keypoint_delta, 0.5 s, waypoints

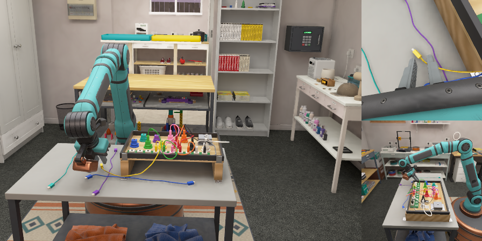R -290 522 1196, 13 80 59, 98 0 -21, 21. Camera 568, 1 29 96, 100 -2 0

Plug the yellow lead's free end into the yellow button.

R496479480500500500500500500
